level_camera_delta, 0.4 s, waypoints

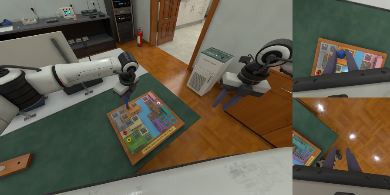R 357 391 268, 0 100 0, 92 0 -39, 34. L -119 444 349, -21 97 13, 55 1 84, 29. Base. Camera 1338, 0 77 63, 100 0 0

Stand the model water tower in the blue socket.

R500500500 L500505500500500500471 B500500500
